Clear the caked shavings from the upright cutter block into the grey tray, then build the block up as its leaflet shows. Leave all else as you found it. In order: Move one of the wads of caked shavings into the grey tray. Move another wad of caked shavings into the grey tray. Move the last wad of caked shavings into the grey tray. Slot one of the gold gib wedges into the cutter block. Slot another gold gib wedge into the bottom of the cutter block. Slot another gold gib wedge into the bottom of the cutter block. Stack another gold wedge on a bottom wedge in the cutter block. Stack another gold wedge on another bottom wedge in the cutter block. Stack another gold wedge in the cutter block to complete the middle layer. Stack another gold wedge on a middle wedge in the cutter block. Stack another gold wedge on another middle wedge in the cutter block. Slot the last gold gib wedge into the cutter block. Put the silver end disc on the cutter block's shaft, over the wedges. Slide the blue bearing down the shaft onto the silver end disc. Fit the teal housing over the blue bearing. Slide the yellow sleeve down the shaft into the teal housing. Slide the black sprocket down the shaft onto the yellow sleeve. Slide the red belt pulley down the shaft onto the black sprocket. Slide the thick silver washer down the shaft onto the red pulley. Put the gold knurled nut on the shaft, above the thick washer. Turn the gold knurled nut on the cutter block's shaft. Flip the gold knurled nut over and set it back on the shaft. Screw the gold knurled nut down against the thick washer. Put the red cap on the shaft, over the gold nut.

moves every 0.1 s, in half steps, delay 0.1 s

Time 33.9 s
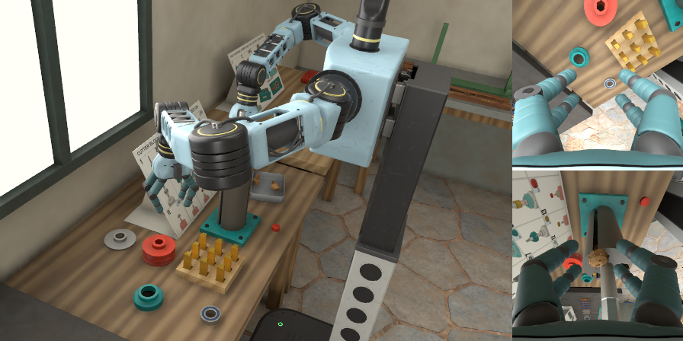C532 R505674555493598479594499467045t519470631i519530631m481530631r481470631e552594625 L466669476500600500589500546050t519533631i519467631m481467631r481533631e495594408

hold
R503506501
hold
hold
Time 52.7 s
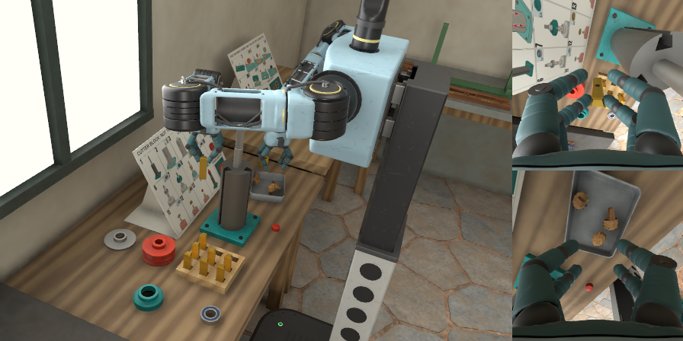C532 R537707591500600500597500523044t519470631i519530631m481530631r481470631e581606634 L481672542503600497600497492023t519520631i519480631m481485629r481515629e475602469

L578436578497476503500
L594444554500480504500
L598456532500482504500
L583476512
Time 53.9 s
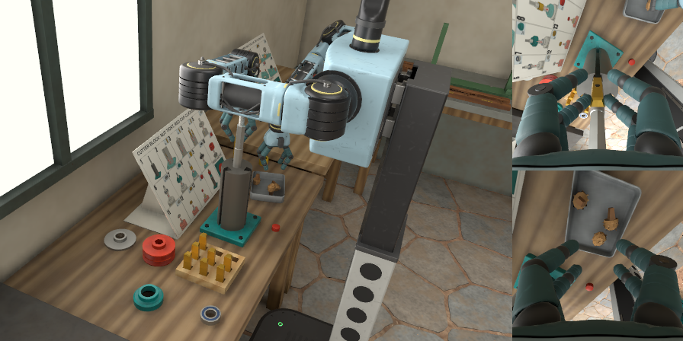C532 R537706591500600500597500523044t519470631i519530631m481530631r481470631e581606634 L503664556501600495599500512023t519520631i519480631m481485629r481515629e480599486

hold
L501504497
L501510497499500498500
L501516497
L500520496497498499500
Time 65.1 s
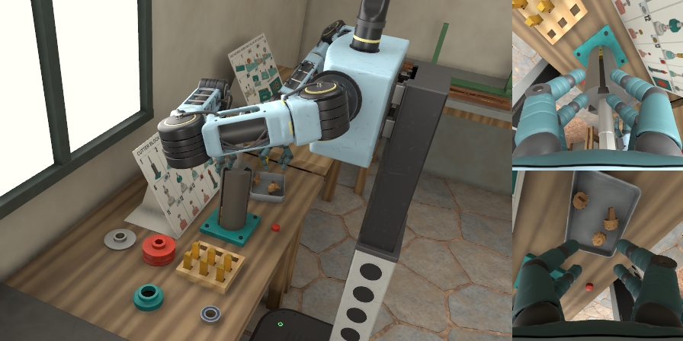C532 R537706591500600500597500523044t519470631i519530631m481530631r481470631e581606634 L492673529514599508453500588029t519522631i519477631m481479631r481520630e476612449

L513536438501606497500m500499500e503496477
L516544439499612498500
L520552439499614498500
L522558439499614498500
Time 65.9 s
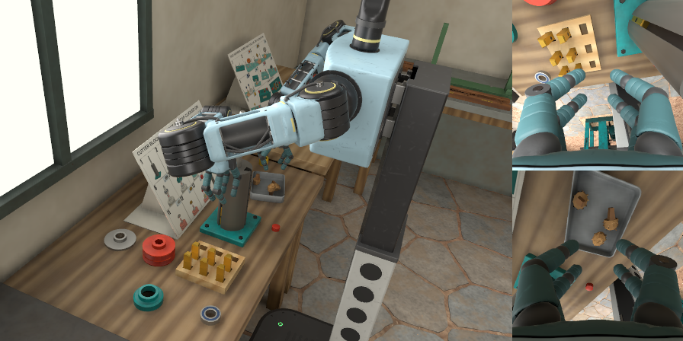C532 R537706591500600500597500523044t519470631i519530631m481530631r481470631e581606634 L497688510514598489563500577029t519522631i519477631m481478631r481522631e478613443

L529574440499614498500
L530576444498616501500e501512508
L532578447498614501500
L530576453496608502500
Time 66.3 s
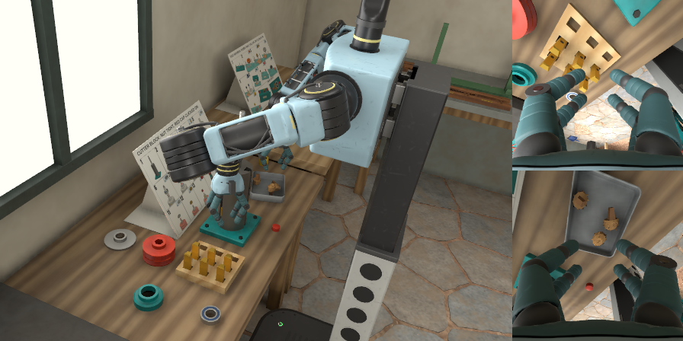C532 R537706591500600500597500523044t519470631i519530631m481530631r481470631e581606634 L501700500506598482597499525029t519522631i519477631m481478631r481522631e479616442

L528574458496598502500
L522574469498574501500
L513574479498548501500
L508566488500524500500
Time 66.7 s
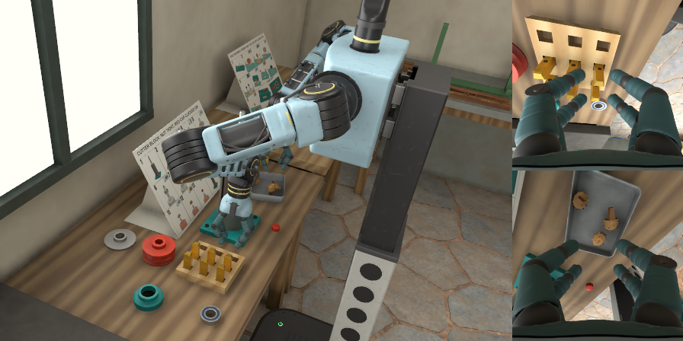C532 R537706591500600500597500523044t519470631i519530631m481530631r481470631e581606634 L505712493494598480596500471029t519523631i519477631m481478631r481522631e479619445

L504554494
L503534497
hold
hold
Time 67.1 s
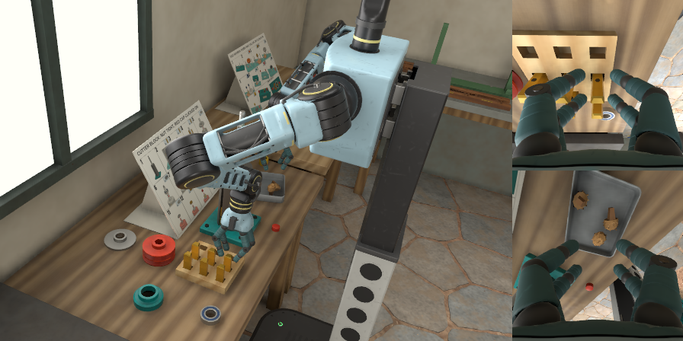C532 R537706591500600500597500523044t519470631i519530631m481530631r481470631e581606634 L506721492492598481592500461029t519523631i519477631m481478631r481522631e480623448

hold
hold
Lt500497500i500503500m500508500r500492500
Lm500517494r500483494
Lm500517494r500483494
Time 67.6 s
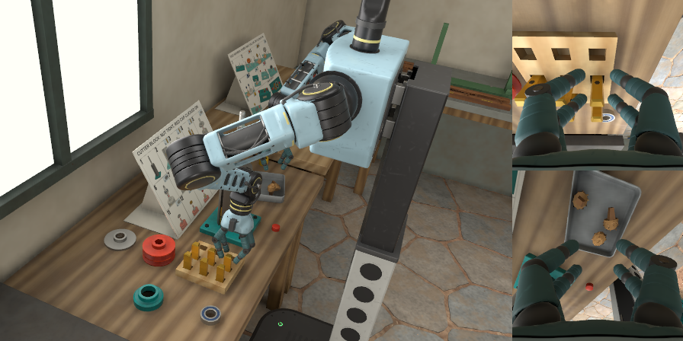C532 R537706591500600500597500523044t519470631i519530631m481530631r481470631e581606634 L506722492492598481592500461028t519522631i519478631m481479631r481521631e481624448

Lm500516493r500484493
Lm500516493r500484493
hold
hold
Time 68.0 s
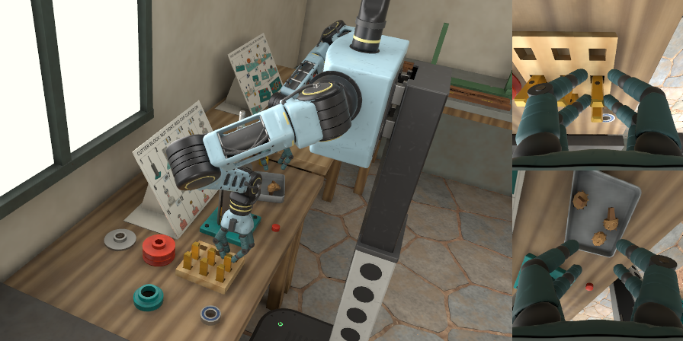C532 R537706591500600500597500523044t519470631i519530631m481530631r481470631e581606634 L506722492492598481592500461023t519520631i519480631m481485629r481515629e481624448

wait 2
L502474499
L502448499
L502420499500502500500
L503406503500506500500
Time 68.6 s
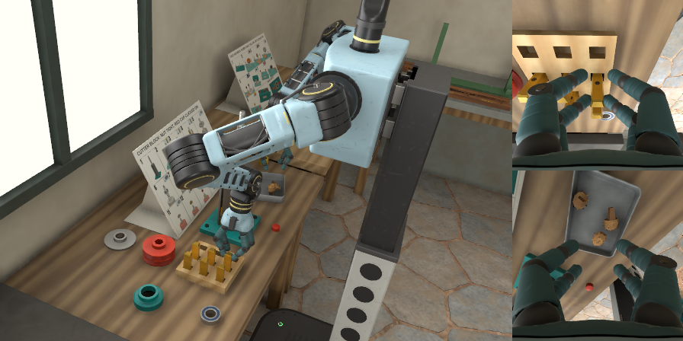C532 R537706591500600500597500523044t519470631i519530631m481530631r481470631e581606634 L506719492492598481592500461023t519520631i519480631m481485629r481514629e480622447

L510400518498524501500
L517398536498544501500
L526396556498566501500
L532392571498582501500
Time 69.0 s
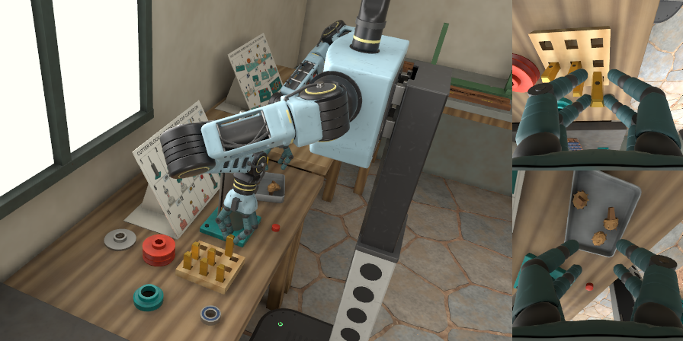C532 R537706590500600500597500523044t519470631i519530631m481530631r481470631e581606634 L507704494490598482588500452023t519520631i519480631m481485629r481514629e477615446

L536388580498592501500
L539386581498596501500
L540386583498598501500
L540386583500598500500
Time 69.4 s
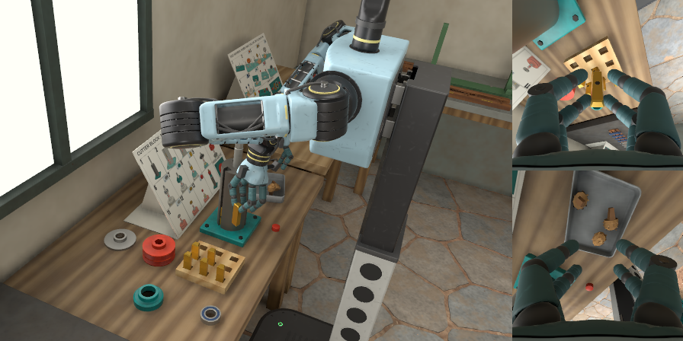C532 R537706591500600500597500523044t519470631i519530631m481530631r481470631e581606634 L511687507483598489556500417023t519520631i519480631m481485629r481514629e474606459

L537388587499598498500
L534394590499598498500
L527408590500594500500
L520426589501586502500
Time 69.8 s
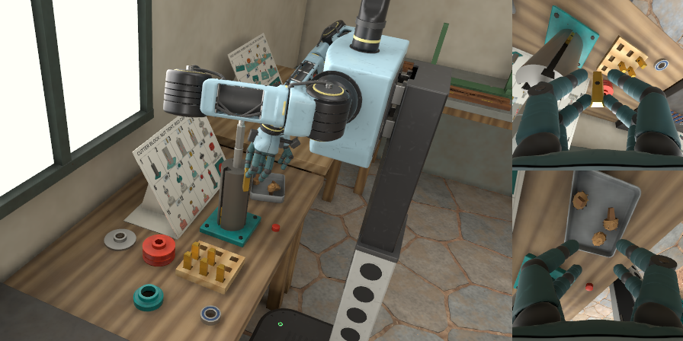C532 R537706591500600500597500523044t519470631i519530631m481530631r481470631e581606634 L517669521480598499506500400023t519520631i519480631m481485629r481514629e475595471

L509456572501566502500
L499486555500546500500
L490512533502526499500
L484528518
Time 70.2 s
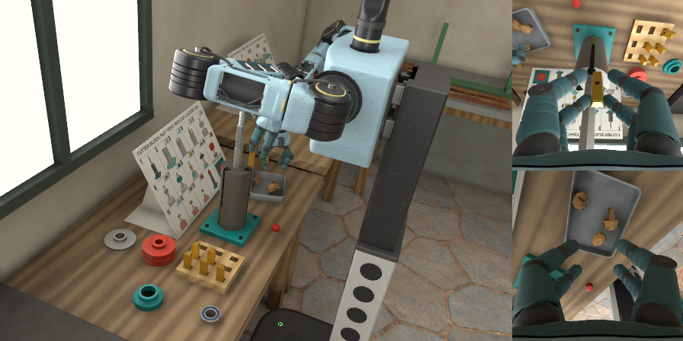C532 R537706591500600500597500523044t519470631i519530631m481530631r481470631e581606634 L519660534480598506466499406023t519520631i519480631m481485629r481514629e477589478

L488526507
hold
hold
hold
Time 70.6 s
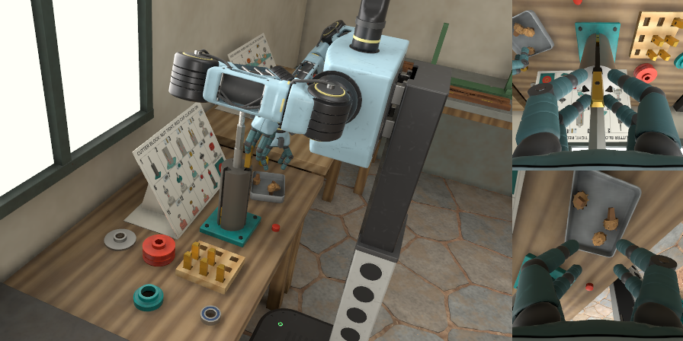C532 R537706591500600500597500523044t519470631i519530631m481530631r481470631e581606634 L517664536481598508461500408023t519520631i519480631m481485629r481514629e477591478

hold
hold
L501506497
L501514497
L501520497498500501500
